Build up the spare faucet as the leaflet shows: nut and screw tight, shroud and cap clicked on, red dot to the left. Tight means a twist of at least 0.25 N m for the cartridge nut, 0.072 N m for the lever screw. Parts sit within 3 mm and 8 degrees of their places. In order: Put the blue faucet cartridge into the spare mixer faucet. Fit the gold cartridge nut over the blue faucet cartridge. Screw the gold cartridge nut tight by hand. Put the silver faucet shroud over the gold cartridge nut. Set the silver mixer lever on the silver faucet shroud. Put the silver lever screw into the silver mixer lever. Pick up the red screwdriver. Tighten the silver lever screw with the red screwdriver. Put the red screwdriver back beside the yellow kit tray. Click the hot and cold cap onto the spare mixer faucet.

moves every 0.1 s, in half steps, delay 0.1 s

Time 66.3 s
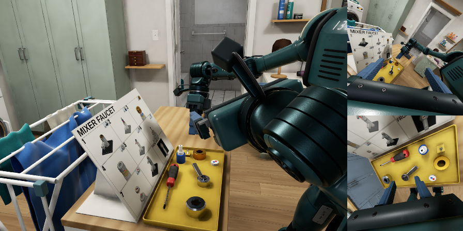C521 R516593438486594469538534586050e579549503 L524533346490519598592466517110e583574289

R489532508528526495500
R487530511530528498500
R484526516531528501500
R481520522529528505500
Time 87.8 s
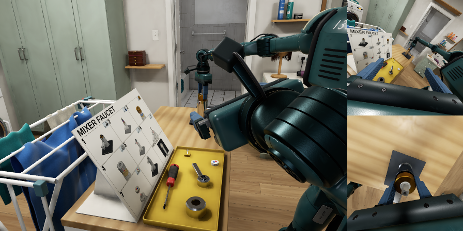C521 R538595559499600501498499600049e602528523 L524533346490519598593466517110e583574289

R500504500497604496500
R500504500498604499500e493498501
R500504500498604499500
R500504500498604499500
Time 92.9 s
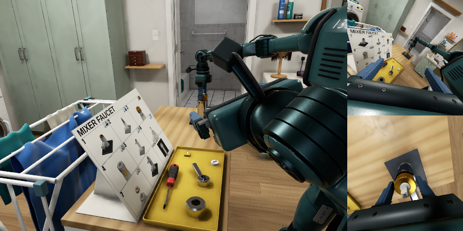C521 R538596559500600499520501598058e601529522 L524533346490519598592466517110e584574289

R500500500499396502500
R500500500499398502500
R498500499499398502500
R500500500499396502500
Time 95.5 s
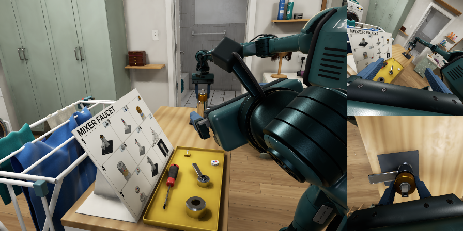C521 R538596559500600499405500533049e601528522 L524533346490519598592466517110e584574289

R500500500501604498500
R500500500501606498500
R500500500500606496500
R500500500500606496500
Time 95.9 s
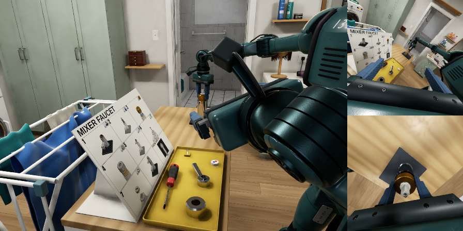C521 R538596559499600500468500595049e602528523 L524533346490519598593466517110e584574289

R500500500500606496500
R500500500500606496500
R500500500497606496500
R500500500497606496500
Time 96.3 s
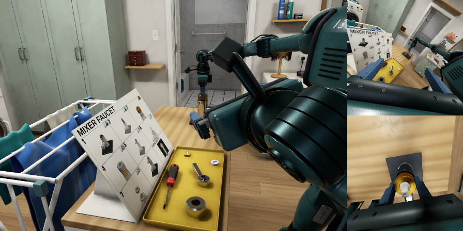C521 R538596559499600500547500588049e602529523 L524533346490519598592466517110e584574289

R500500500497604496500
R500500500497606496500
R499500502499606497500
R499500502499606497500e494492499
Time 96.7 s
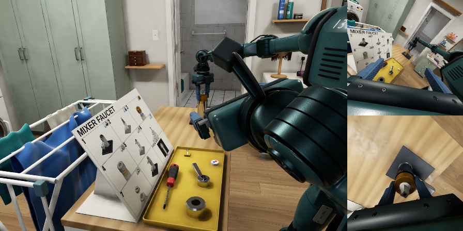C521 R538596559499600500593501536049e602529523 L524533346490519598592466517110e584574289

R499500502499606497500
R499500502499606497500
R500500500499606497500
R500500500497606496500
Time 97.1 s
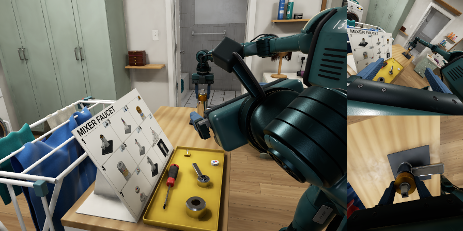C521 R537596559499600500585501448049e602528523 L524533346490519598592466517110e584574289

R500500500497606496500
R500500500497606496500
R500500500497600496500
R500500500497576496500
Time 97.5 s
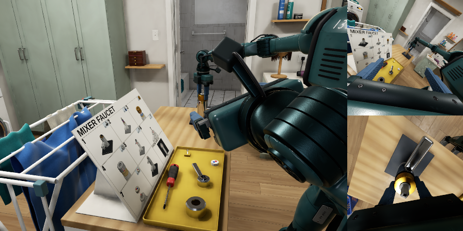C521 R537596559498600501526502403049e602528523 L524533346490519598593466517110e584574289

R500500500496550495500
R500500500495524497500
hold
R500500500496500498500
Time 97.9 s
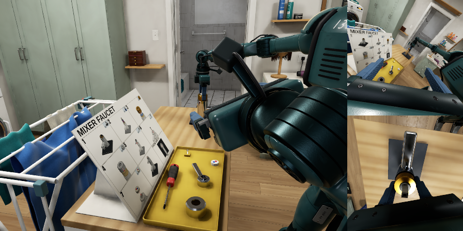C521 R537596559499600501510501401048e602529523 L524533346490519598592466517110e584574289

hold
hold
R500500500500500500500
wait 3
R500500500500500500514
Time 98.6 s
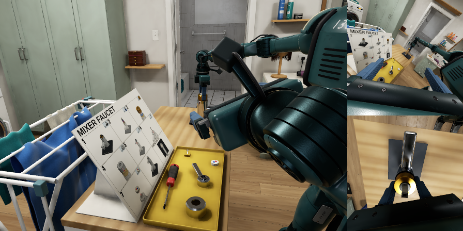C521 R537596559499600501510501400048e602529523 L524533346490519598592466517110e584574289

R500500500500500500509
hold
hold
R500500500500496500500
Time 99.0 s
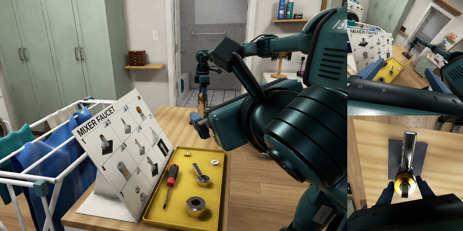C521 R537596559499600501510501400057e602528523 L524533346490519598592466517110e584574289

R500500500496464498500
R500500500496426498500
R498500499497404501500
R500500500499398502500
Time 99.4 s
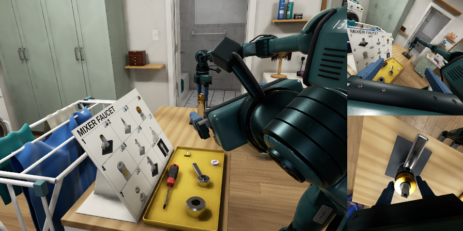C521 R537596559500600499555499416057e601529522 L524533346490519598592466517110e584574289

R500500500499396502500
R502500501499396502500
R500500500501396503500
R500500500501396503500
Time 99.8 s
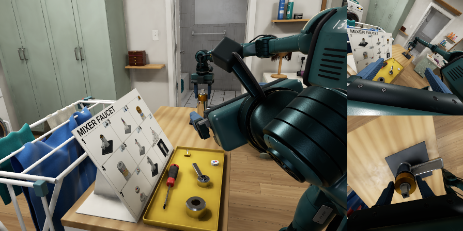C521 R537596559500600499598500481057e601529522 L524533346490519598592466517110e584574289

R500500500499396502500
R500500500499396502500
R500500500499394502500
R500500500501396503500
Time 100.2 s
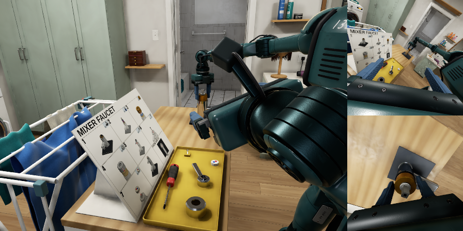C521 R538596559500600499582501558057e601529522 L524533346490519598592466517110e584574289

R500500500501396503500
R500500500500396500500
R500500500500396500500
R500500500499396502500
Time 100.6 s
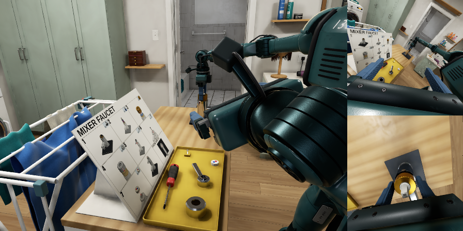C521 R537596559500600500515500599057e601529522 L524533346490519598592466517110e584574289

R502500501499396502500
R500500500499396502500
R500500500499396502500
R500500500499396502500
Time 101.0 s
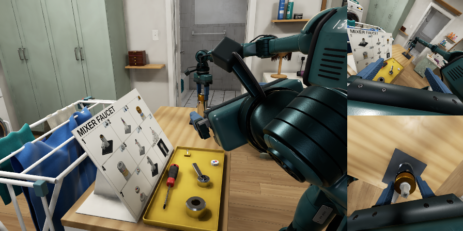C521 R538596559500600499432500573057e601529522 L524533346490519598592466517110e584574289

R500500500499396502500
R500500500499398502500
R500500500499416502500
R500500500500444500500
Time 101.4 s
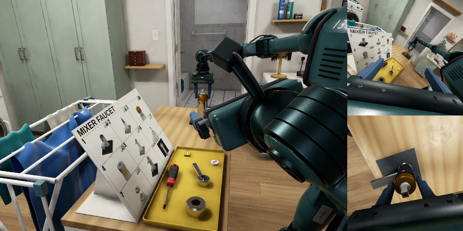C521 R538596559500600499402500518057e601529522 L524533346490519598592466517110e584574289

R500500500500470500500
hold
hold
R500500500500500500460
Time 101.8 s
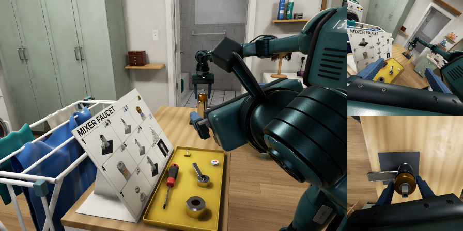C521 R538596559500600499400500505057e601529522 L524533346490519598592466517110e584574289

R500500500500500500460
R500500500500500500460
R500500500500502500490
R500500500500502500490
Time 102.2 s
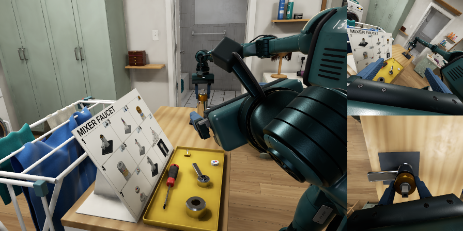C521 R538596559500600499400500505049e601529522 L524533346490519598592466517110e584574289

R500500500500500500490
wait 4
R500500500500544500500e499492502
R500500500501588498500
R500500500501604498500
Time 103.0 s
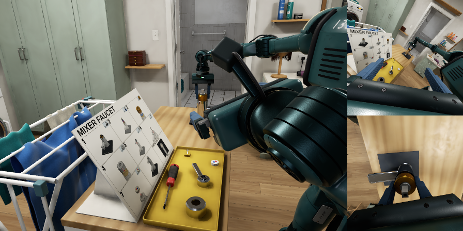C521 R538596559499600499407500537049e601528522 L524533346490519598593466517110e584574289

R500500500501604498500
R500500500502604496500
R500500500500604496500
R500500500499604497500
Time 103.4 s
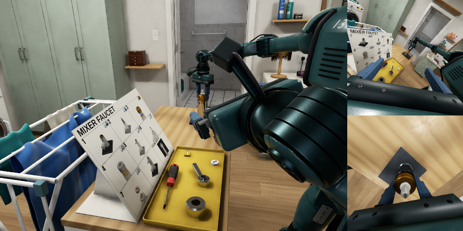C521 R538596559499600500453500588049e602528523 L524533346490519598592466517110e584574289

R500500500499604497500
R500500500499604497500
R500500500499604497500
R500500500499604497500
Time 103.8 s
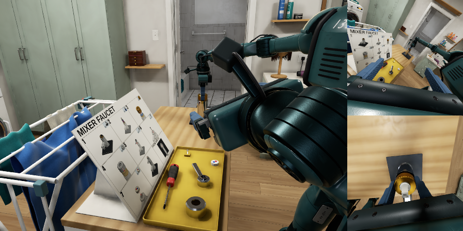C521 R538596559499600500540500592049e602529523 L524533346490519598592466517110e584574289

R500500500499604497500
R500500500499604497500
R500500500499604497500
R500500500499604497500
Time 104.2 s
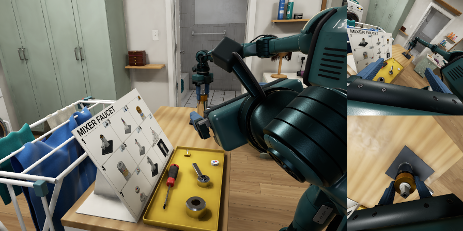C521 R538596559499600500594501535049e601529522 L524533346490519598592466517110e584574289

R500500500499604497500
R500500500500604496500
R500500500500606496500
R500500500500606496500
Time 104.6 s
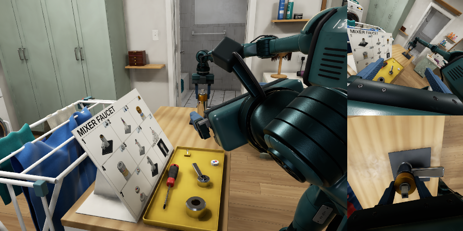C521 R538596559499600500594501466049e602529522 L524533346490519598593466517110e584574289

R500500500500604496500e491494500
R500500500497604496500
R500500500497598496500
R500500500497576496500
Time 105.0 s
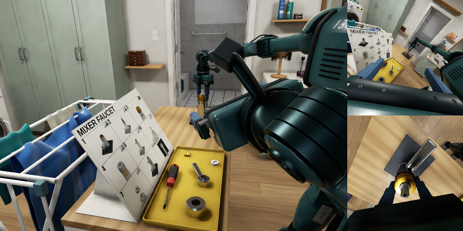C521 R538596559499600501541501409049e602529523 L524533346490519598592466517110e584574289

R500500500496548498500
R500500500496524498500
hold
hold
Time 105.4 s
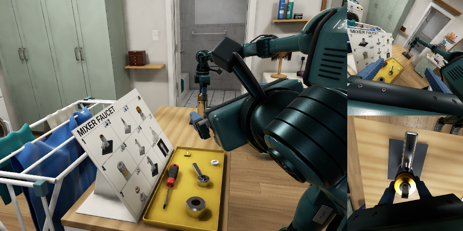C521 R538596559499600501510501401049e602529523 L524533346490519598592466517110e584574289

R500500500500500500500
hold
hold
hold
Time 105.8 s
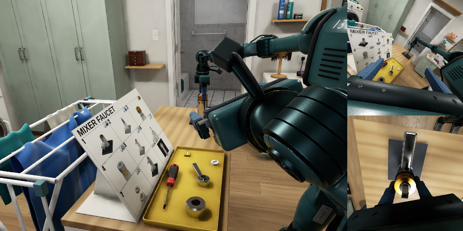C521 R538596559499600501510501401049e602529523 L524533346490519598592466517110e584574289

R500500500500500500514
R500500500500500500509
hold
hold
R500500500500496500500
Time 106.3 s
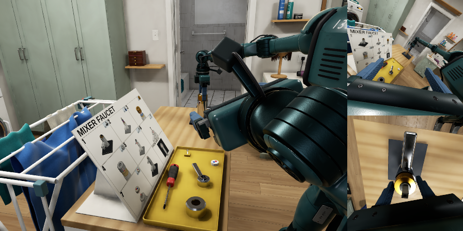C521 R538596559499600501510501401058e602529523 L524533346490519598592466517110e584574289

R500500500498462499500
R500500500497422501500
R498500499497400501500
R500500500499394502500
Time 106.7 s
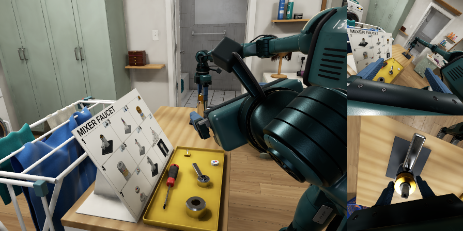C521 R538596559500600500548500412058e601529522 L524533346490519598592466517110e584574289

R500500500499392502500
R502500501499392502500
R500500500501392503500
R500500500501392503500
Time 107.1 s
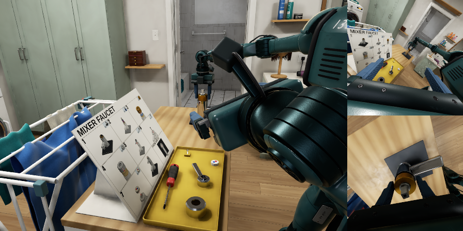C521 R538596559500600499599500487058e601529522 L524533346490519598592466517110e584574289

R500500500500392500500
R500500500500392500500
R500500500499392502500
R500500500499392502500
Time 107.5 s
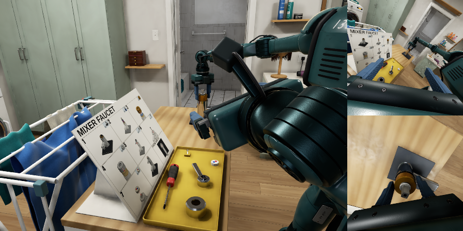C521 R538596559500600500583500556058e601529522 L524533346490519598592466517110e584574289

R499500502499392502500
R499500502499392502500
R500500500499392502500
R501500498499392502500
